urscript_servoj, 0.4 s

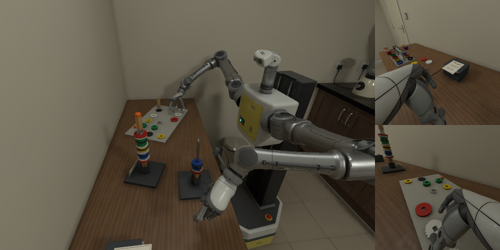R joints 69 116 -89 125 134 -25 -4, 453 -435 47, -8 49 -87, 99 16 0, 34, tips 14 16 124, 16 85 126, 7 47 80, -11 43 71. L joints 82 109 -81 119 -115 57 -72, 554 463 143, 42 -27 -87, -56 -83 0, 33, tips 14 -16 124, 16 -85 126, 7 -47 81, -11 -44 71. Torso joints 563. Base. Camera 691 834 710, -21 -83 -52, -97 23 2
servoj([1.2095, 2.0160, -1.5516, 2.1887, 2.3387, -0.4384, -0.0772]) # right
rq_move(172) # right
set_thumb([0.014, 0.016, 0.124]) # right
set_index([0.016, 0.085, 0.126]) # right
set_middle([0.007, 0.047, 0.080]) # right
set_ring([-0.011, 0.043, 0.071]) # right
servoj([1.4330, 1.8943, -1.4058, 2.0744, -2.0097, 0.9921, -1.2514]) # left
rq_move(173) # left
set_thumb([0.014, -0.016, 0.124]) # left
set_index([0.016, -0.085, 0.126]) # left
set_middle([0.007, -0.047, 0.081]) # left
set_ring([-0.011, -0.044, 0.071]) # left
set_torso([0.563])
set_base([0.000, 0.000, 0.0000])

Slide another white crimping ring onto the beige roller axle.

servoj([1.2078, 2.0131, -1.5634, 2.1757, 2.3623, -0.4373, -0.1116]) # right
set_middle([0.007, 0.047, 0.079]) # right
rq_move(172) # left
set_ring([-0.011, -0.043, 0.071]) # left
